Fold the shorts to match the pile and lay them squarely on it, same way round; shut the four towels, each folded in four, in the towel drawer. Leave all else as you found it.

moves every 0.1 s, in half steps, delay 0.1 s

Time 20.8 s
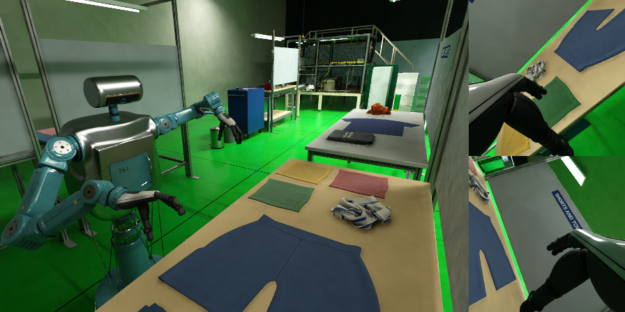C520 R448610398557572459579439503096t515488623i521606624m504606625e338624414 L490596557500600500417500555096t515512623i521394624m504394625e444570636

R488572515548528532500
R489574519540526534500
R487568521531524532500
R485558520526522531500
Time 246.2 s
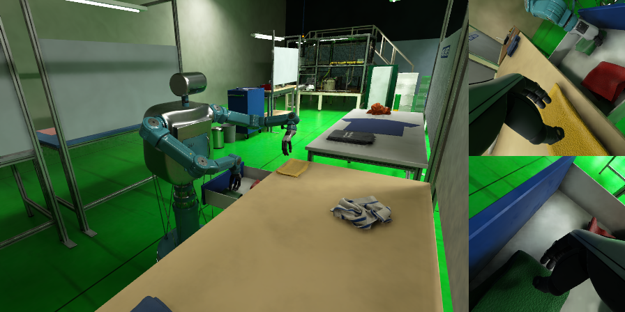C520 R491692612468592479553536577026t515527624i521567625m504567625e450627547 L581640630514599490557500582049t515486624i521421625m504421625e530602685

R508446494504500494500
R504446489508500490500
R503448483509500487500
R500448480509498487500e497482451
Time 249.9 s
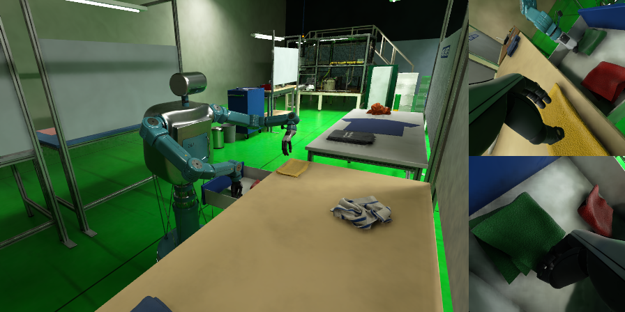C520 R493696583475590464551544574000t515541623i522550625m504549624e446625531 L581640630514599490557500582049t515486624i521421625m504421625e530602685

R500508500t503522491i498485493m500492497
R500508500t505533482i497476487m501488494e494512505
R500508500t506534482i498475487e490516507
R500506500
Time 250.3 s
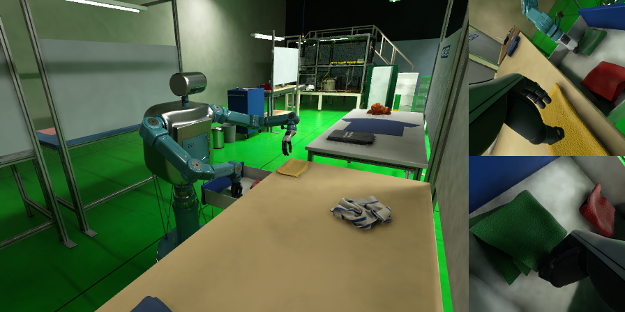C520 R493698583475590464551544574000t513544622i520549625m503546624e445626532 L581640630514599490557500582049t515486624i521421625m504421625e530602685

R498506501t507531482
R500506500i497475486
hold
R500502500
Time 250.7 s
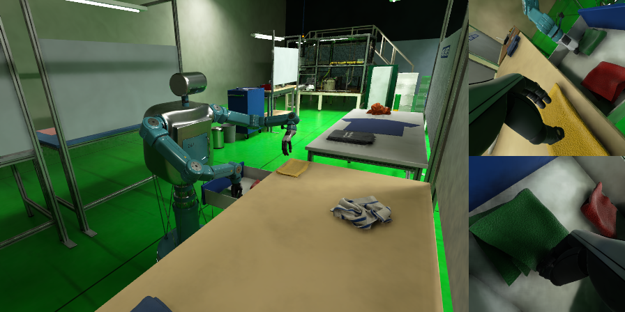C520 R493699583475590464551544574000t513546622i521548625m503547624e444627533 L581640630514599490557500582049t515486624i521421625m504421625e530602685

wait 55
R500502500
hold
R498504501
R498504501
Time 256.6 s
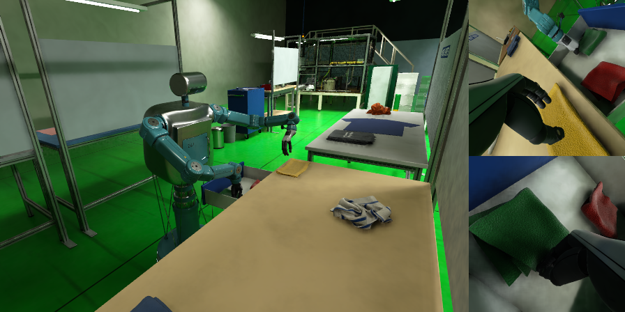C520 R493699583475590464551544574000t513546622i521548625m503547624e444627533 L581640630514599490557500582049t515486624i521421625m504421625e530602685

R498504501
R498504501
hold
hold
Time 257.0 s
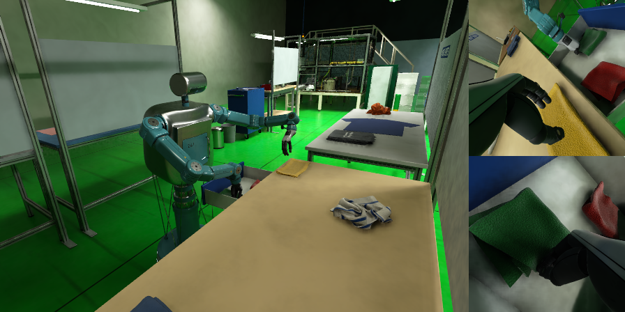C520 R492700583475590464551544574000t513546622i521548625m503547624e444628533 L581640630514599490557500582049t515486624i521421625m504421625e530602685

hold
R497502499500502500500
R494502496
R491502495
R490502493
R488502492
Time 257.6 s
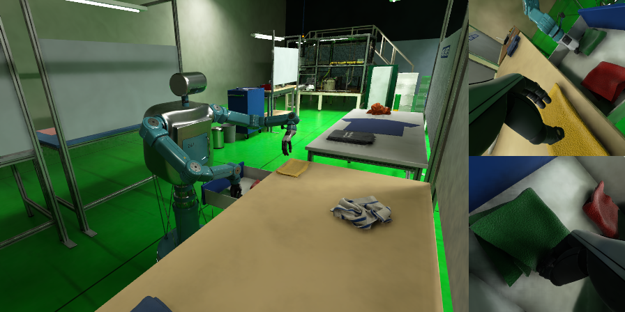C520 R491700583475590464552544574000t513546622i521548625m503547624e444628532 L581640630514599490557500582049t515486624i521421625m504421625e530602685

R488502492
R486502493
R486502493
R488502492
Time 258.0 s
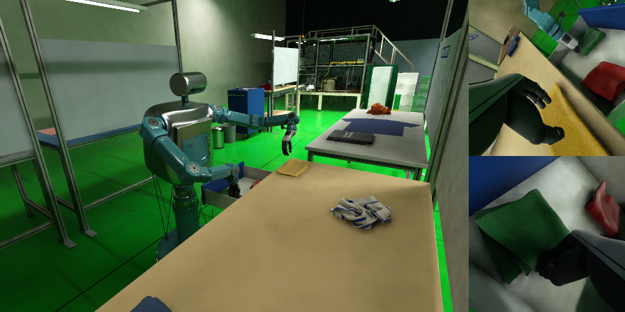C520 R489700581475590464552544574000t513546622i521548625m503547624e442628530 L581640630514599490557500582049t515486624i521421625m504421625e530602685

R488500492
R488500492
R490502493
R491502495
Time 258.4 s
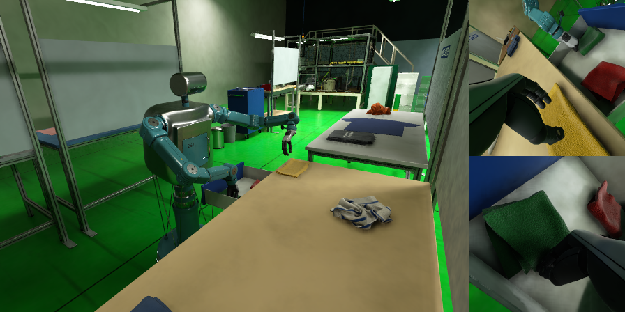C520 R486700580475590464552544574000t513546622i521548625m503547624e440629528 L581640630514599490557500582049t515486624i521421625m504421625e530602685

R494502496
hold
hold
hold
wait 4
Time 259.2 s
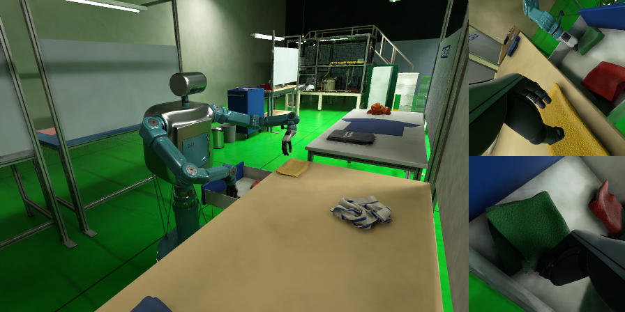C520 R486700579475590464552544574000t513546622i521548625m503547624e439629527 L581640630514599490557500582049t515486624i521421625m504421625e530602685

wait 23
R497500499498500501500
R497500497496500502500
R497502497496500502500
R497502497495500503500
R496502495495500503500
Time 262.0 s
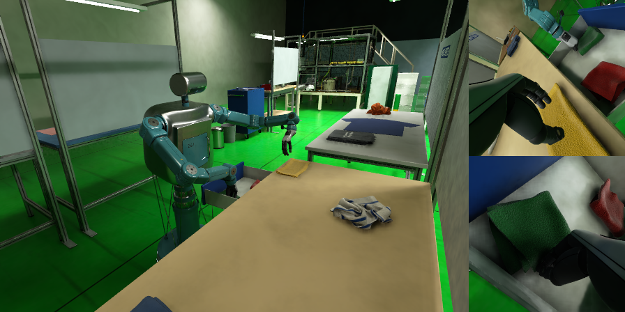C520 R485700579474589463551546573000t513546622i521548625m503547624e440629527 L581640630514599490557500582049t515486624i521421625m504421625e530602685

R496500495495500504500
R493500494495500504500
R494502496495498503500
R496502495493498503500
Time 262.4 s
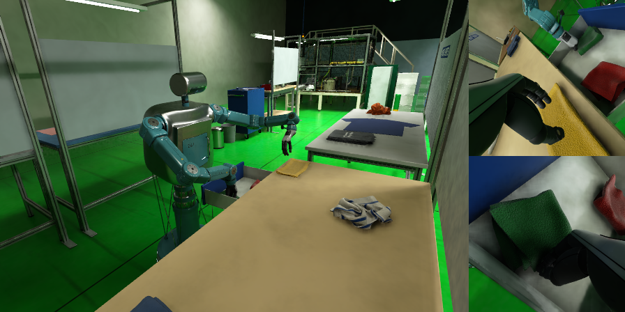C520 R484700578472587459550550571000t513546622i521548625m503547624e440628528 L581640630514599490557500582049t515486624i521421625m504421625e530602685

R496500495494500505500
R496500495495500504500
R496502495496500502500
R497502497498500501500
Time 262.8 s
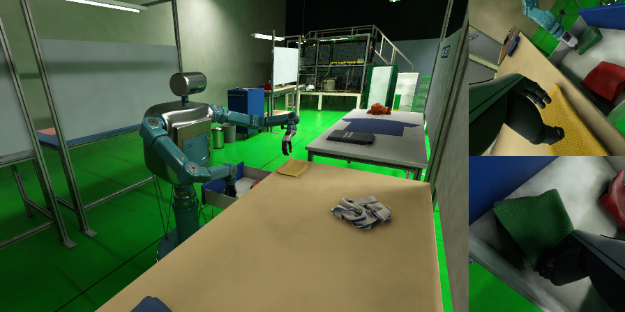C520 R483700577469584456548554569000t513546622i521548625m503547624e441628529 L581640630514599490557500582049t515486624i521421625m504421625e530602685

hold
R500500500
hold
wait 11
R502484504t506525486i497481489m502493495
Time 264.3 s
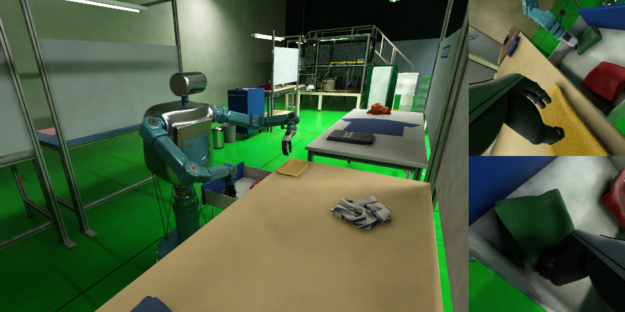C520 R482700576469584455548555569000t513546622i521548625m503547624e441628529 L581640630514599490557500582049t515486624i521421625m504421625e530602685

R505468506t503504497i499499498m500507500
R508456507502500499500t502480502i500521502m499522502
R505450506505500497500t501472503i501526501m500524502
R504442505509500496500t501473502i500519500m500517500
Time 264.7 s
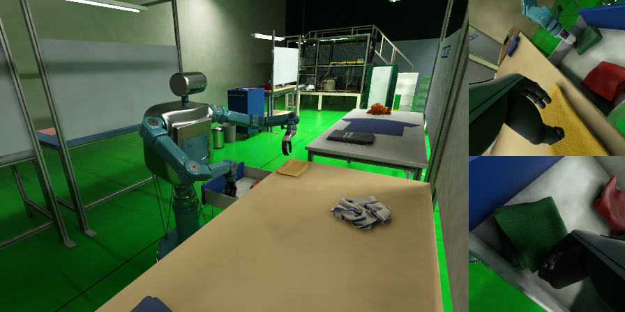C520 R484692578470585456548553570019t515531624i522565626m504566626e443626527 L581640630514599490557500582049t515486624i521421625m504421625e530602685

R506436504510500493500i499513499m500512499
R509428505512500492500t500494500e504474472
R510422502512500492500t500497500
R508416498513504490500i500501500
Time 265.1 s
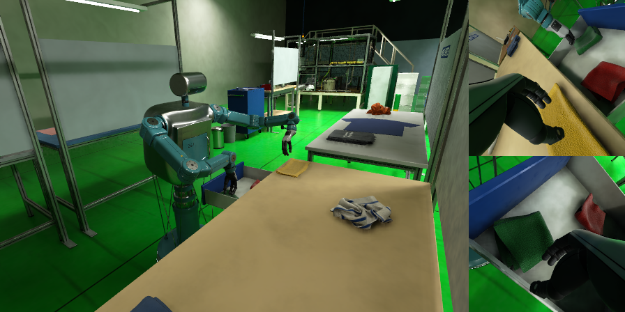C520 R485679579474589463551545573046t515516624i521577625m504577625e443622523 L581640630514599490557500582049t515486624i521421625m504421625e530602685

R507412490515508489500
R504416472515514489500
R502426451513520490500
R498438433511522491500
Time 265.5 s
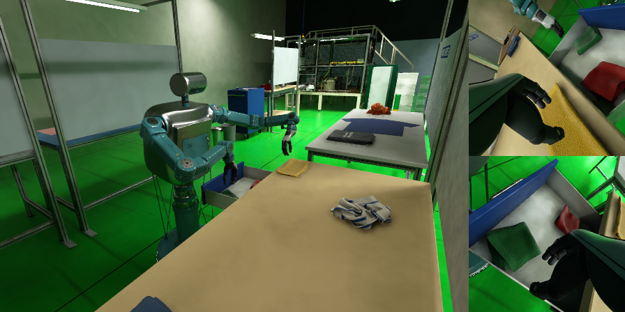C520 R487661575480594474560533573047t515516624i521578625m504578625e441617515 L581640630514599490557500582049t515486624i521421625m504421625e530602685

R494446426509520491500
R494452421507518492500
R494458419507518492500
R494464415507518492500
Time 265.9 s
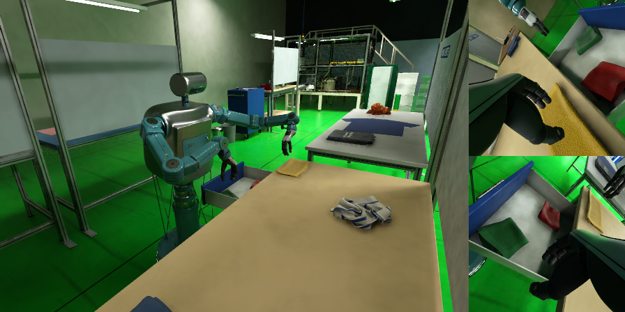C520 R486650560483597483572524566047t515516624i521578625m504578625e430613503 L581640630514599490557500582049t515486624i521421625m504421625e530602685

R493468413507518492500
R493470413507520492500
R491474414507524492500
R491478414505528491500
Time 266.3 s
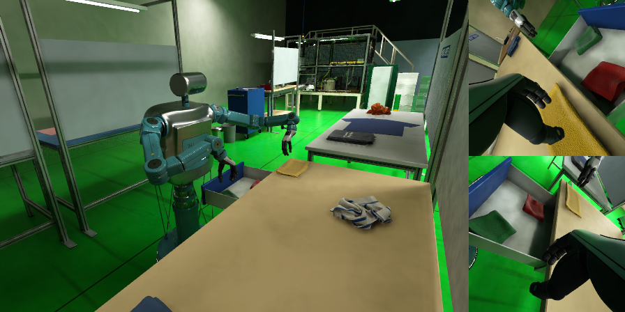C520 R485643542488599491582515556047t515516624i521578625m504578625e416609494 L581640630514599490557500582049t515486624i521421625m504421625e530602685

R492482416501530493500
R495482417501532493500e446476483
R494484415501532493500
R491484414501534493500
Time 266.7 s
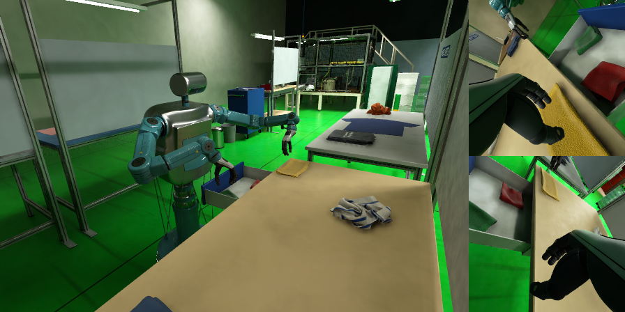C520 R483639524492600496593509536047t515516624i521578625m504578625e402605489 L581640630514599490557500582049t515486624i521421625m504421625e530602685

R490488416502532495500
R494488419500532496500
R493490422500530496500
R492492429500526496500
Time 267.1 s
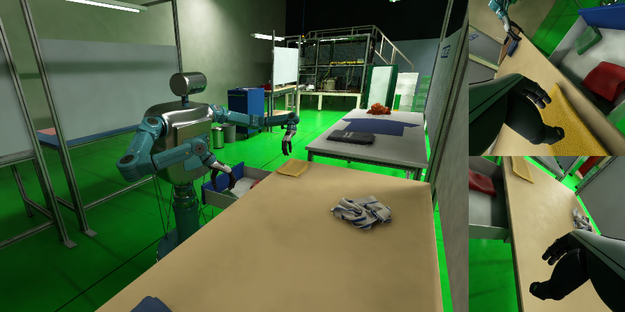C520 R482636507495600498599505514047t515516624i521578625m504578625e393601487 L581640630514599490557500582049t515486624i521421625m504421625e530602685

R492496435500524496500
R496498443500522496500
R494498450500518496500
R495498456500516496500
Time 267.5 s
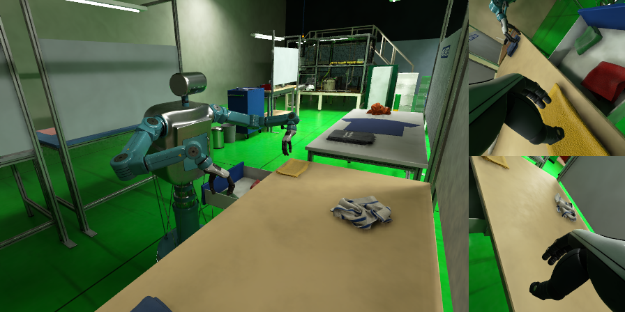C520 R480635493498600500600502497047t515516624i521578625m504578625e387600487 L581640630514599490557500582049t515486624i521421625m504421625e530602685

R495498465501512497500
R497500479500508500500
hold
hold
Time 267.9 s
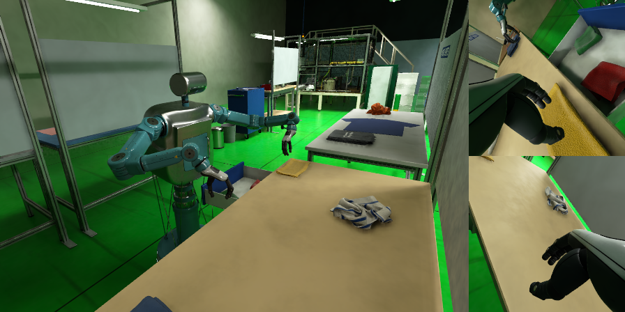C520 R480635487500600500599500489047t515516624i521578625m504578625e385599487 L581640630514599490557500582049t515486624i521421625m504421625e530602685

hold
L511506495499500498500
L522514490498500496500
L531524486496500495500
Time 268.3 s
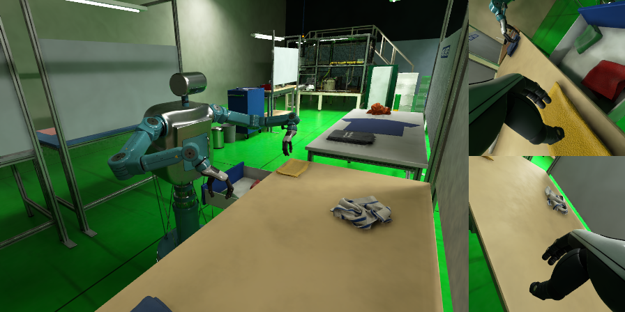C520 R480635487500600500599500489047t515516624i521578625m504578625e385599487 L582641630515598490557500582049t515486624i521421625m504421625e530602685

L535532484495498494500
L535538484496498491500
L531542486496498491500
L524546489497500493500
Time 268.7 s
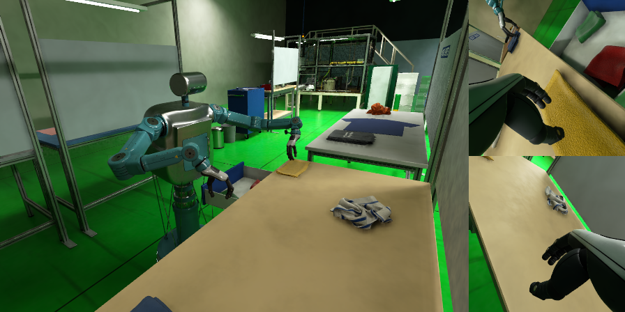C520 R480635487500600500599500489047t515516624i521578625m504578625e385599487 L589648627519597487557500582049t515486624i521421625m504421625e532604678

L517548490495500494500
L512544492
L505534497
L501518497
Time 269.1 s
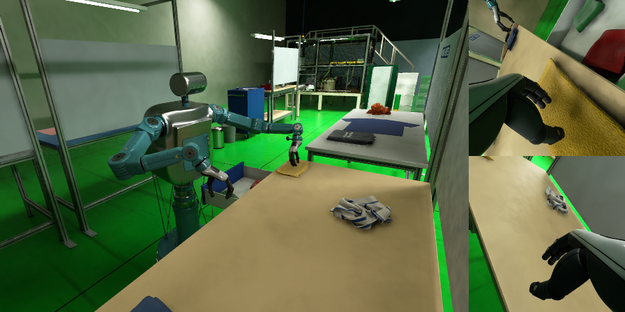C520 R480635488500600500599500489047t515516624i521578625m504578625e385599487 L593657625523596484556500583049t515486624i521421625m504421625e533607673

L500506500
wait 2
L500502500
L500504500
L500506500
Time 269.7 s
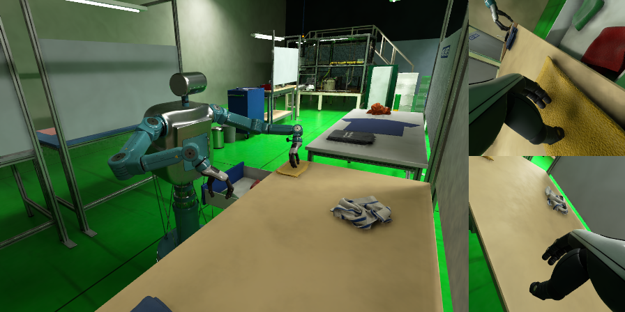C520 R480635487500600500599500489047t515516624i521578625m504578625e385599487 L593659625523596484556500583049t515486624i521421625m504421625e532607672

L500508500
L500510500
L500512500502498499500
L500512500i500499501
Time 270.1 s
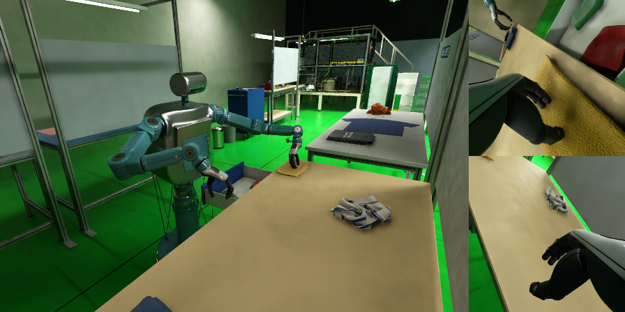C520 R480635487500600500599500489047t515516624i521578625m504578625e385599487 L593660625523596484556500583049t515486624i521421625m504421625e532608671

L500498500500500500500
hold
L502502499t501500500
Li500499500
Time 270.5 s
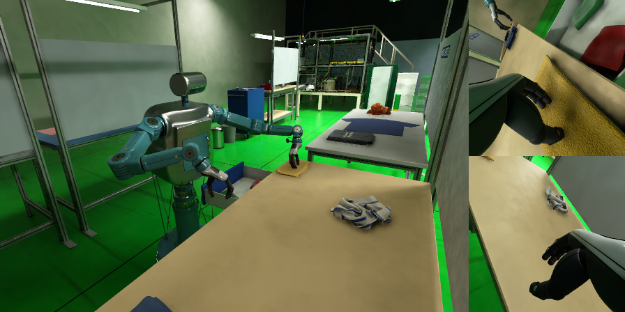C520 R480635487499600500599500489047t515516624i521578625m504578625e385599487 L593660625523596484556500583050t515486624i521421626m504421625e532608671

hold
Li500498500
L499502498503500501500
L496504491503500503500
L491504484503500503500
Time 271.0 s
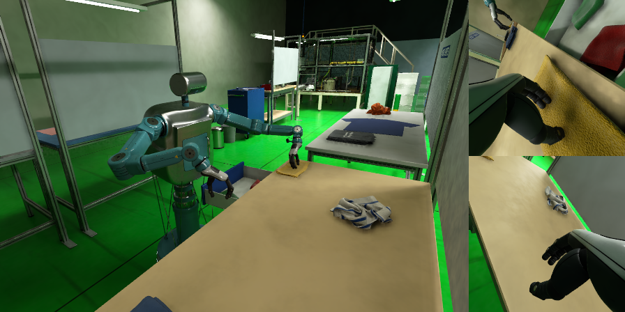C520 R480635488500600500599500489047t515516624i521578625m504578625e385599487 L593660624523596485556500583050t515486624i521421626m504421625e532608671

L488504479504500505500
L485504476505500506500
L482504471506500508500
L480506467506500508500
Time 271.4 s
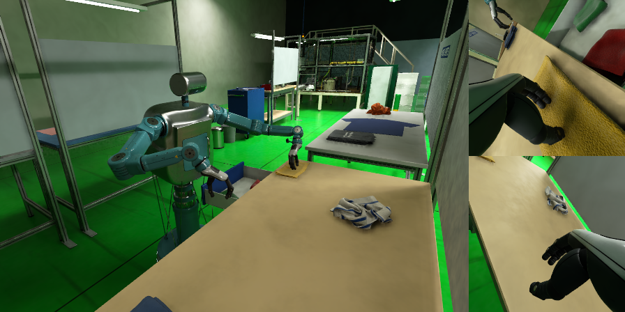C520 R480635488500600500599500489047t515516624i521578625m504578625e385599487 L590661621519597487556500583050t515486624i521421625m504421625e533608669

L480506465506500508500
L480504465506500508500i501497500
L478504466506500508500
L478506466506500508500
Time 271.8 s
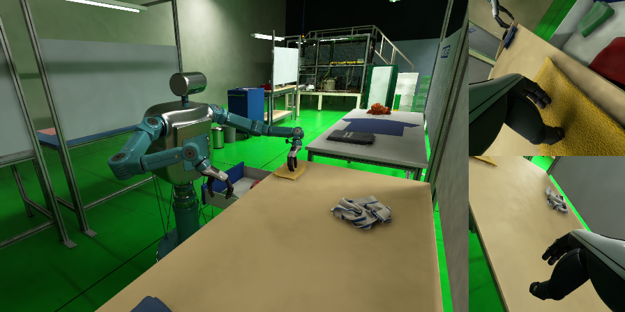C520 R480635488500600500599500489047t515516624i521578625m504578625e385599487 L586661614513599491556500583050t515486624i521422625m504421625e533609665

L480506467507500510500
L480506465507500510500
L480506465508500507500i501497500m500499500
L479506468506500508500
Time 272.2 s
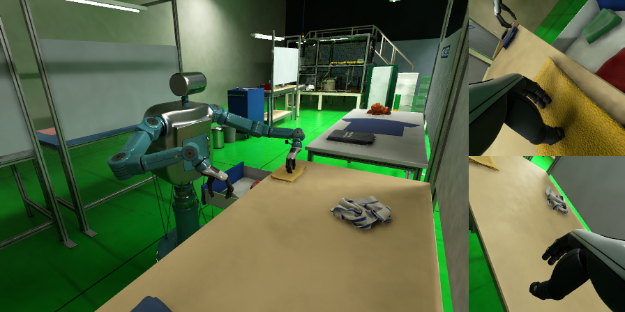C520 R480635488500600500599500489047t515516624i521578625m504578625e385599487 L582661607507600495556500583050t515486624i521421625m504421625e533609660

L480506472506500508500t500500501
L484506474505500506500i500496501
L485506478504502505500m500499501
L488506484504502505500t500499500
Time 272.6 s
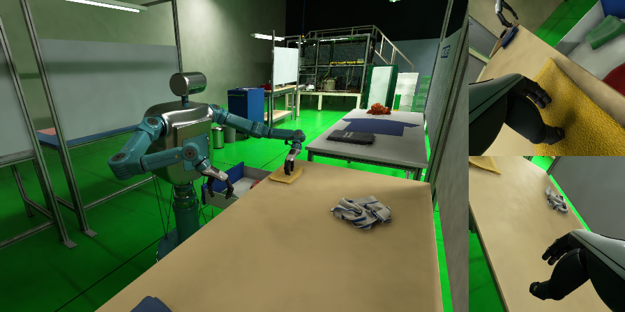C520 R480635488500600500599500489047t515516624i521578625m504578625e385599487 L578661602502600499556500583050t515486625i522421625m504421625e534609655

Li500497500
Lm500498501
hold
hold
L499500498498498501500i500498500
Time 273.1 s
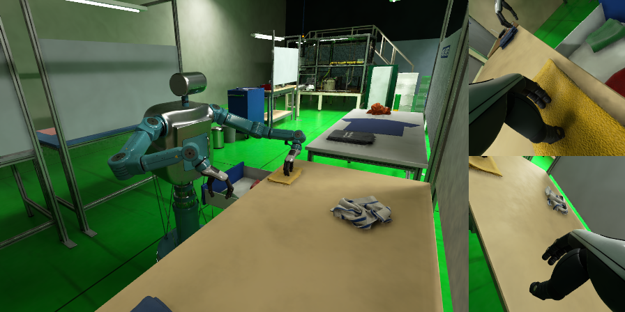C520 R480635488500600500599500489047t515516624i521578625m504578625e385599487 L576661600500600501556499583050t515485625i521420625m504421625e534609653

L500494500t500500499
L501494502500494500500
L499498503500490500500i499500500
L499504503i500502500m500499500
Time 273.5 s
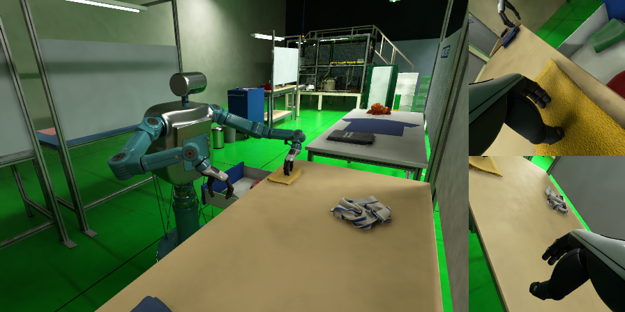C520 R480635487500600500599500489047t515516624i521578625m504578625e385599487 L576660600500600500554500584051t515485624i521418625m504420626e533609654

L500508500m500500499
L502508499
L500506500
Lt500500501i500501500
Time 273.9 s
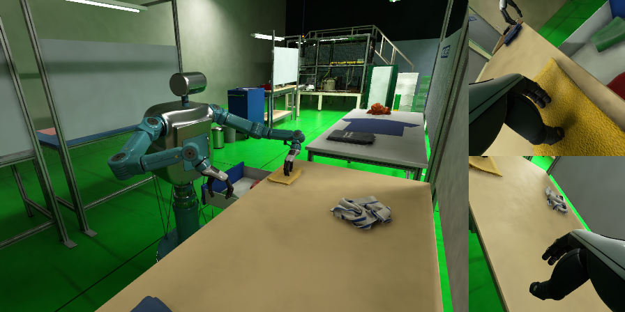C520 R480635487500600500599500489047t515516624i521578625m504578625e385599487 L576661600500600500552500585051t515486624i521420625m504420625e533610656

Lm500501500
Lt500500501i500502500
hold
L501506502
L501508502
Lm499500501
Lt500501500
Lt500501499
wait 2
L501508502t500495500i500505500m500505500
hold
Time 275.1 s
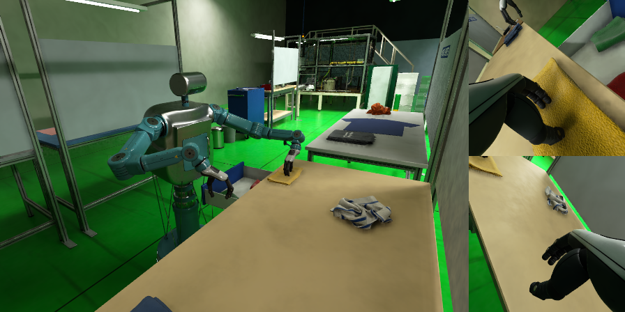C520 R480635488500600500599500489047t515516624i521578625m504578625e385599487 L576661600500600500552501585050t515486624i521421625m504421625e533610656

Li500505500m500505500
Lt500496500i500506500m500505500
Lt500496500m500505500
Lt500496500i500506500m500505500
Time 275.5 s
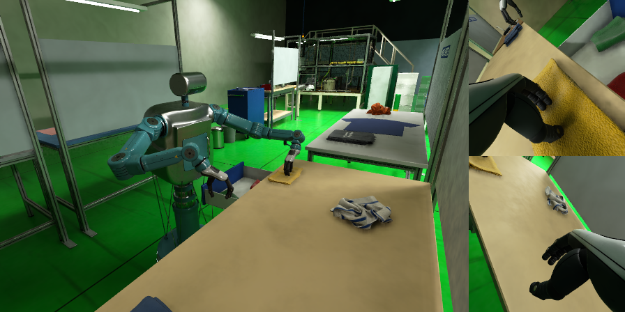C520 R480635487500600500599500489047t515516624i521578625m504578625e385599487 L576661600500600499552501585041t515482624i521426626m504426625e533610656

Lt500496500i500506500m500505500
Lt500495500i500506500m500505500
Lt500495500i500506500m500505500
Lt500495500i500507500m500505500
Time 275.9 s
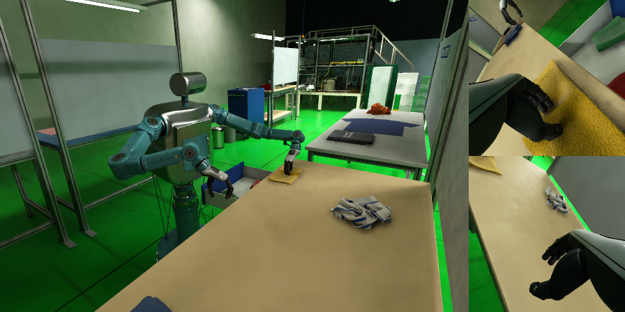C520 R480635487500600500599500489047t515516624i521578625m504578625e385599487 L576661600500600499552501585032t515479624i521432626m504432625e533610656

Lt500495500i500507500m500505500
Lt500494500i500507499m500505500
Lt500494500i500508499m500505500
Lt501493499i500507499m500505500
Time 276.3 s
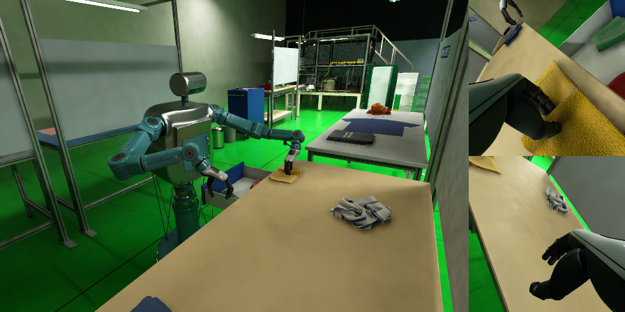C520 R480635487500600500599500489047t515516624i521578625m504578625e385599487 L576661600500600499552501585022t515476625i521439626m504438625e533610656

Lt501492500i500506500m500505500
Lt501497500i500507500m500505500
Li500507499m500505500
Li500509498m500506500
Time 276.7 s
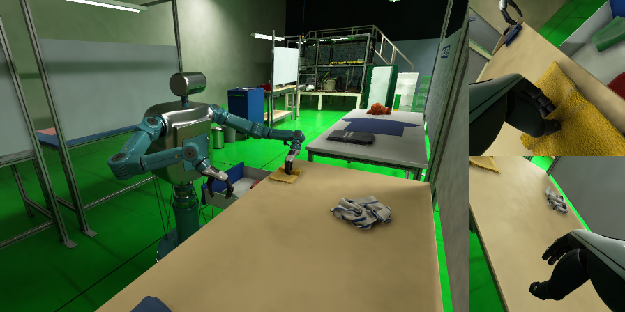C520 R480635487500600500599500489047t515516624i521578625m504578625e385599487 L576661600500600500552501585015t514473625i521444627m504443626e533610656

Li500504499m500506499
Lm500507499
Lt501494499i500503499m500502499
L501508502t502479495i499513495m500506497
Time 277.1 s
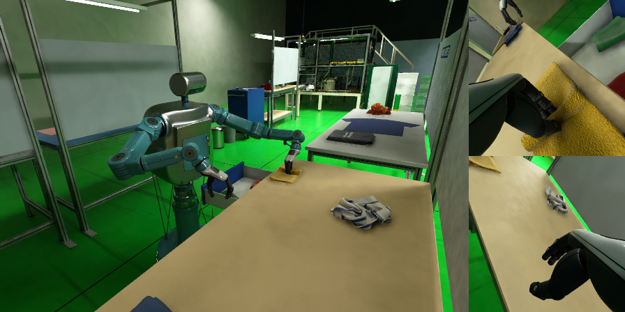C520 R480635487500600500599500489047t515516624i521578625m504578625e385599487 L576661600500600499552501585012t515475625i521448626m504448626e533610656

Lt504465487i497522490m501510494
Lt505457480i496527485m501514492
Lt506457480i495526485
Lm500513493
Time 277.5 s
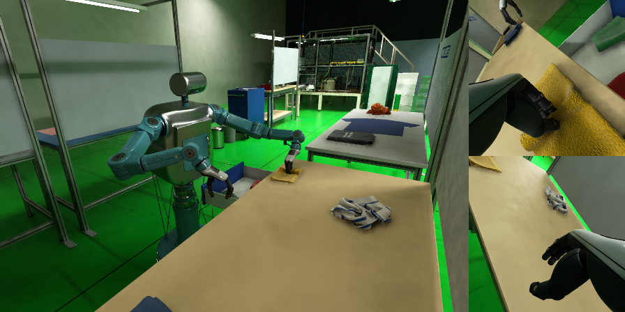C520 R480635488500600500599500489047t515516624i521578625m504578625e385599487 L576661600500600500552500586005t514471625i522451625m506450625e533610656

L499508503500500500500
Li496527485
Lm500513493
hold
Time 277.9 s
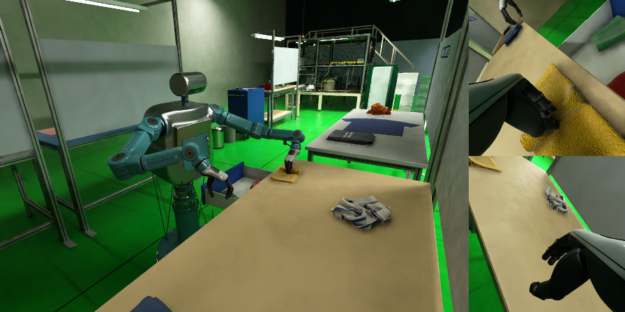C520 R480635488500600500599500489047t515516624i521578625m504578625e385599487 L576661600500600500552500586005t514470625i522451625m505450625e533610656

Lt507458480i496527485
Lm502513493
hold
Lt507457480m502513493
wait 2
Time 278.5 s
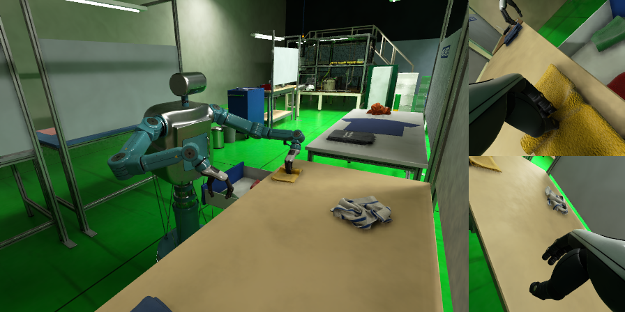C520 R480635487500600500599500489047t515516624i521578625m504578625e385599487 L576661600500600500552500586004t513470625i521451625m503451625e533610656

L501506502
L499496503m501514492
L499484503502500499500
L499466503502500499500
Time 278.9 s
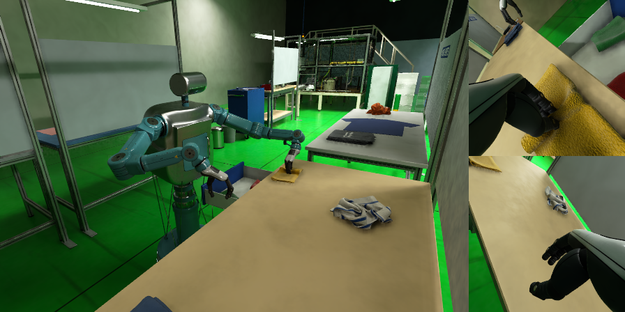C520 R480635487500600500599500489047t515516624i521578625m504578625e385599487 L576660600500600500552500586004t513470625i522451625m504451625e533610656

L498452501502500499500
L498444501502500499500
L499442503
L499442503502500499500
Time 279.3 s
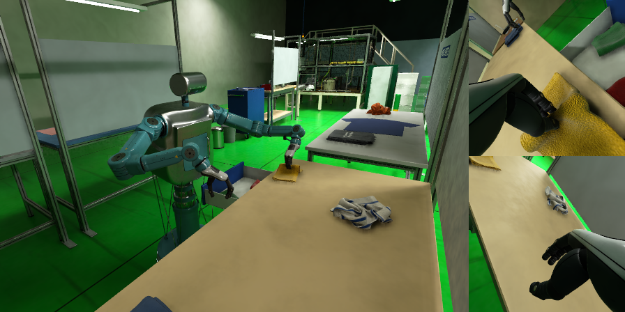C520 R480635487500600500599500489047t515516624i521578625m504578625e385599487 L576651600501600501552498586004t513470625i522451625m504451625e534608658

L499442503504500498500
L499444503
L498444501
L498446501502500499500
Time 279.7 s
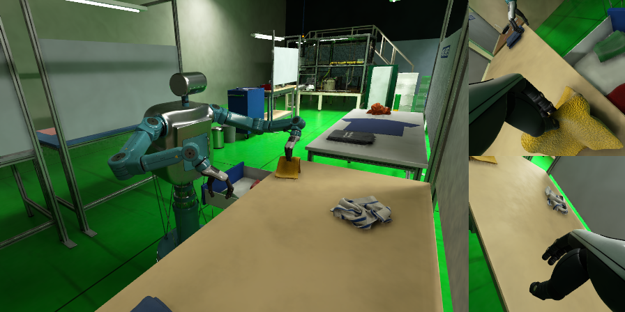C520 R480635487500600500599500489047t515516624i521578625m504578625e385599487 L576639601502600503552496585004t513470625i522451625m504451625e536603659

L499448503
L499458503503500501500
L498468501503500501500
L500484500
